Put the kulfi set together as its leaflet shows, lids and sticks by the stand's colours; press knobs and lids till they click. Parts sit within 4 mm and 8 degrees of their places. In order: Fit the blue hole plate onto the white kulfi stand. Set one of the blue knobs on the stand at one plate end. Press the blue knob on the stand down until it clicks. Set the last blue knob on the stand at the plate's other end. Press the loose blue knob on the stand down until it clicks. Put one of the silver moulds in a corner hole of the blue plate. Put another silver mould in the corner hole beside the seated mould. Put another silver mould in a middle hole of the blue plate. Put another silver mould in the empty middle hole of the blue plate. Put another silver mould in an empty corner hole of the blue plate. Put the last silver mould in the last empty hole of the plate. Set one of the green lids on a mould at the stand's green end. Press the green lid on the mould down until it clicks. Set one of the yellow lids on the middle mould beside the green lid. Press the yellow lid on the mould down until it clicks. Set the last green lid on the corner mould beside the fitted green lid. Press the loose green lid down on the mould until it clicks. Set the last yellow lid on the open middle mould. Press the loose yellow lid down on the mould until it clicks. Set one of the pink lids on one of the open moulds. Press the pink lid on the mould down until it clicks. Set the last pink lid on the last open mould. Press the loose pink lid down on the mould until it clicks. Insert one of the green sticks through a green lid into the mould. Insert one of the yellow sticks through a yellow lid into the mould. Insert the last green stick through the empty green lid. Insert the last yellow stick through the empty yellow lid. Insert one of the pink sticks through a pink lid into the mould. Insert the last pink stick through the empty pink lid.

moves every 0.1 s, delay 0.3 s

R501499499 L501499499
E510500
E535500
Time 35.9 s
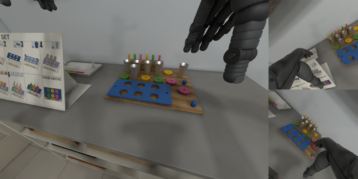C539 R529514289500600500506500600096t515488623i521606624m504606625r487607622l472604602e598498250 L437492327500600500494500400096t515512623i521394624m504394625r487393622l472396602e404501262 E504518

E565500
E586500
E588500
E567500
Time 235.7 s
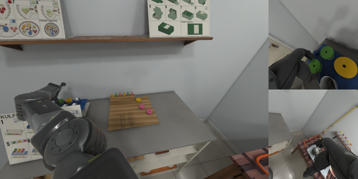C536 R608519243500600500576500565096t515488623i521606624m504606625r487607622l472604602e614523173 L334639383500600500600500492048t515485624i523422626m506422625r490457556l478458551e399567316 E550535

Lt500501500i500498500m500498500
Lt500502500i500498500m500497500
Lt500503500i500497500m500497500
Lt500504500i500497500m500497500
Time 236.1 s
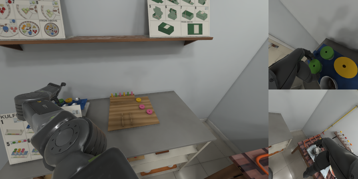C536 R608519243500600500576500565096t515488623i521606624m504606625r487607622l472604602e614523173 L334639383500600500600500492051t515487624i524420626m506420625r490457556l478458551e399567316 E550535

Lt500502500r500501502l500500503
Lr500502506l500501504
Lr500502504l501502506
L502495500r500503504l500501503
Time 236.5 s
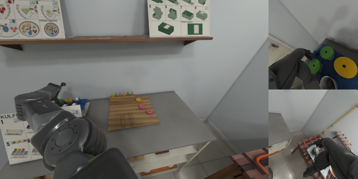C536 R608519243500600500576500565096t515488623i521606624m504606625r487607622l472604602e614523173 L334639383500600500600500492057t515490624i524417626m506417625r490457556l478458551e399567316 E550535

L502489500r500502503l500500502
L502487499r500501503l500500502
L502490498
L502494498r500500502
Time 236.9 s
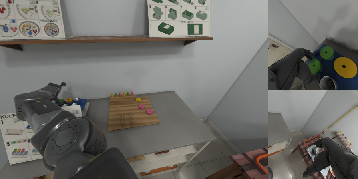C536 R608519243500600500576500565096t515488623i521606624m504606625r487607622l472604602e614523173 L334638383500600500600500492058t515490624i524417626m506417625r490460562l478460557e399567316 E550535

Lr500499502
L502498500l501501501
hold
Lt500494500i500505500m500506500
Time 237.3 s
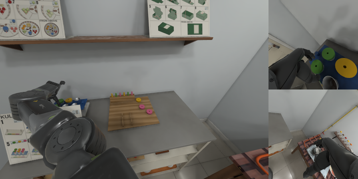C536 R608519243500600500576500565096t515488623i521606624m504606625r487607622l472604602e614523173 L335635383500600500600500492058t515490624i524417626m506417625r490460565l478460559e397565314 E550535

Lt500488500i500511500m500511500
Lt500488500i500511500m500512500
Lt500489500i500513500m500512500
Lt500491500i500507500m500505500
Lt500498500i500506500m500505500
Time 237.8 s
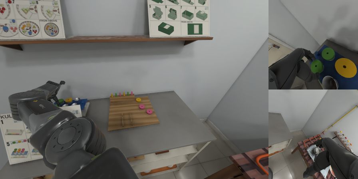C536 R608519243500600500576500565096t515488623i521606624m504606625r487607622l472604602e614523173 L335635383500600500600500492042t515482624i524424626m506425625r490460566l479461559e397565314 E550535

Lt500497500m500503500
Lt500498499i500504499m500502499
Lt501491498i499505498m500504498r500500498l500500498
Lt501500500i500501500m501500500r500500501l500500501
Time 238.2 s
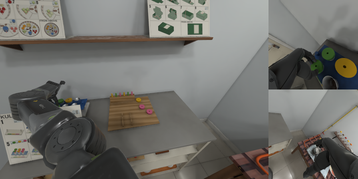C536 R608519243500600500576500565096t515488623i521606624m504606625r487607622l472604602e614523173 L335635383500600500600500492024t515474624i524434626m506434625r490460566l479461559e397565314 E550535

L502499500t500496500i500501500m500502500r500500499l500500499
L502501500t500493498i500503499m500504499r500500498l500500498
L502504500t499501501i500498500m500499501r500500501l500500501
L501508499r500500502l500500502
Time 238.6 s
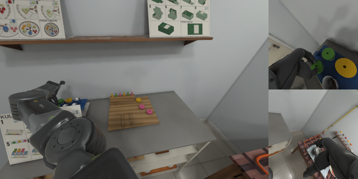C536 R608519243500600500576500565096t515488623i521606624m504606625r487607622l472604602e614523173 L335635383500600500600500492017t516469624i524438625m506436625r490460566l479461559e398565314 E550535

L501509499m500497501
L501512499t500506501i501496501m500497501
L501514500t500507502i501495502
Lt500509502i501495502m500497502
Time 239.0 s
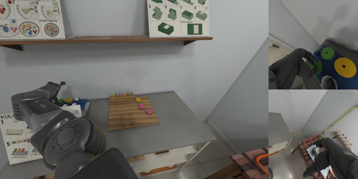C536 R608520243500600500576500565096t515488623i521606624m504606625r487607622l472604602e614523174 L334637384500600500600500492012t515466623i523439624m506438624r490460566l479461560e397566315 E550535

Lt500510502m500497502
Lt499512502i500494502m500496502
Lt499512503
L501511500t499515503i501491502m500493502
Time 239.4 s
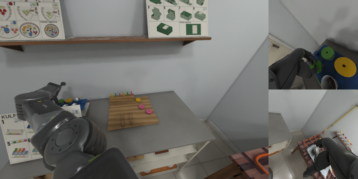C536 R607520243499600501576500565096t515488623i521606624m504606625r487607622l472604602e612523175 L333637384499600501600501492012t515465623i524438625m506437624r490460566l479461560e397567317 E550535

L501501500t500517503i501490502m501492502
L502488500t500519502i501488502m501491502
L508473501499503499500t500521501i500484501m500487502
L518463503500507500500t500509499i500488499m500488499
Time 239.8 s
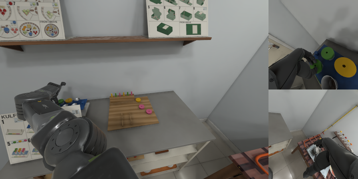C536 R607520244499600501576500565096t515488623i521606624m504606625r487607622l472604602e613523175 L334637384499600501600501492014t515467623i523438625m506436625r490460566l479461560e397567317 E550535

L534470506500513501500t500507499i500490499m500488499
L545484509500517500500t500504499i500493499m500491499
L550496512500519500500m500495500
L551500514500520500500
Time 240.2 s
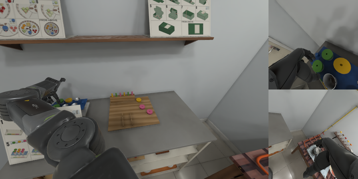C536 R608519243500600500576500565096t515488623i521606624m504606625r487607622l472604602e614523173 L341626385500600500599500483055t515489625i524418626m507419626r490460566l479461560e395558308 E550535

L551501514500520499500
L551500513500520499500
L551500512500520500500
L552499511500520500500
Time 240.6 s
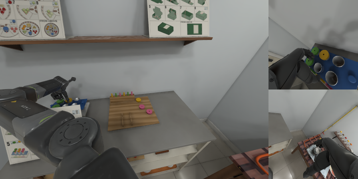C536 R608519243500600500576500565096t515488623i521606624m504606625r487607622l472604602e614523174 L358626389499600500592501460063t515492624i524414625m507414626r490460566l479461560e392555304 E550535

L553499512500520500500
L552500513500520500500
L551501513500520499500
L551500513500520499500
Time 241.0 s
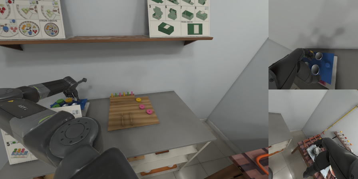C536 R608519243500600500576500565096t515488623i521606624m504606625r487607622l472604602e614523173 L379626395499600500577501436063t515492624i524414625m507414626r490460566l479461560e392554303 E550535

L551500513500520500500e504503510
L551500512500520500500e505504512
L552500512500520500500e507505516
L551500512500520500500
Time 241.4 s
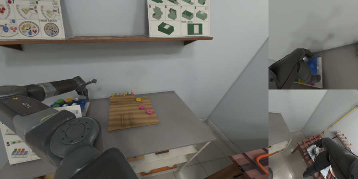C536 R608519243500600500576500565096t515488623i521606624m504606625r487607622l472604602e614523173 L399627400500600500556500417063t515492624i524414625m507414626r490460566l479461560e393553306 E550535

L552499513500520500500
L551500513500520500500
L552500512500520500500
L551500512500520500500
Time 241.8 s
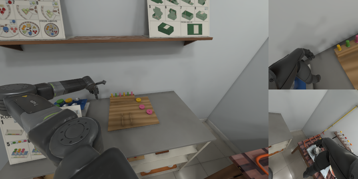C536 R608520243500600500576500565096t515488623i521606624m504606625r487607622l472604602e614523173 L422627406499600500528500404063t515492624i524414625m507414626r490460566l479461560e397555314 E550535

L550500512500520500500
L551500513500520499500
L551500512500520500500
L551499512500519500500
